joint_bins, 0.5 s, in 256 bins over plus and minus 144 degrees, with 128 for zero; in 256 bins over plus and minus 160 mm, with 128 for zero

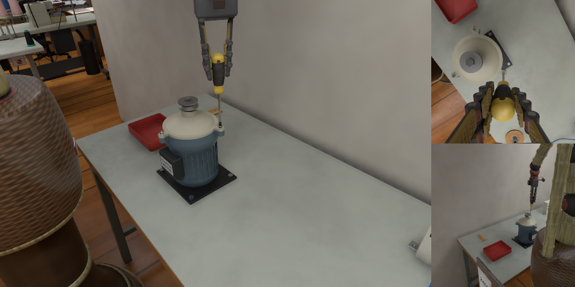R joints 16 13 31 89 1 47 -89, 578 -154 367, 0 1 -100, 96 -29 0, 31. Torso joints 377. Base. Camera 278 -806 623, 33 76 -55, 90 -43 -5

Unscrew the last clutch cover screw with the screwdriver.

128 129 128 127 128 129 75 0 128 128 128 128
